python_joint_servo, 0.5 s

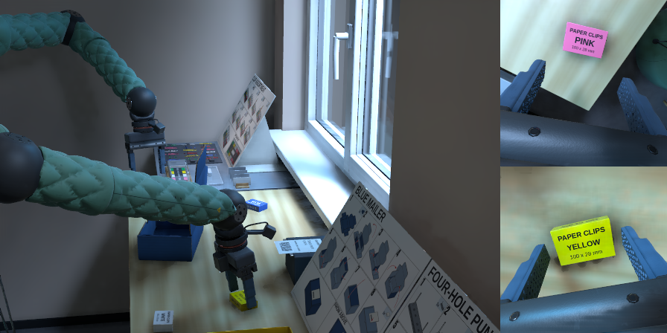R joints 78 49 -102 91 77 -59 20, 842 -311 27, 15 8 -98, 44 -90 0, 78. L joints 86 73 -111 128 74 -62 -6, 567 339 105, 7 -16 -99, -90 -44 0, 79. Torso joints 721. Base. Camera 835 -1844 798, 2 95 -30, 100 -2 0
right.servo_j([1.358, 0.853, -1.781, 1.582, 1.351, -1.032, 0.348])
right.gripper.move(0.078)
left.servo_j([1.497, 1.272, -1.930, 2.228, 1.297, -1.074, -0.113])
left.gripper.move(0.079)
torso.move(0.721)
base.move(0.000, 0.000, 0.000)

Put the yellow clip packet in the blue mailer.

right.servo_j([1.347, 0.845, -1.779, 1.567, 1.345, -1.022, 0.345])
